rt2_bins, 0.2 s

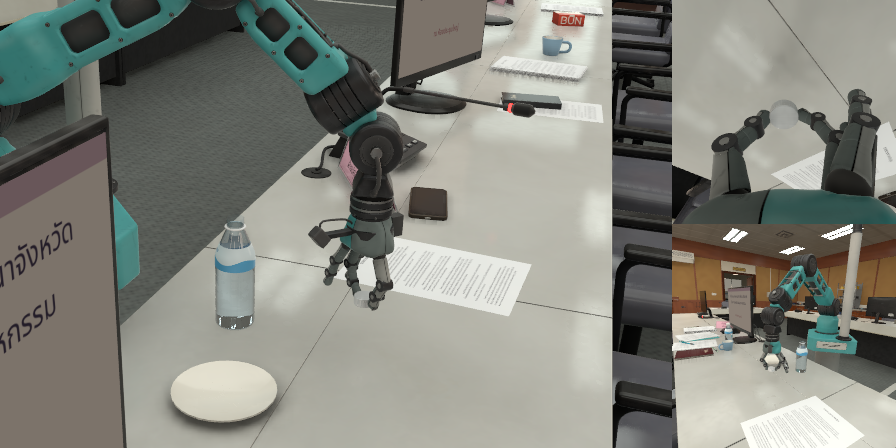R 289 475 75, 1 -1 -100, -100 -8 -1, 25, tips 0 -21 121, 19 69 121, 0 19 123, -19 69 120. Camera 1225 -114 650, -80 46 -39, 48 88 5

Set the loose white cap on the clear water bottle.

0 115 112 164 129 129 145 231 128 128 128 128 129 127 128 128 128 128 125 130
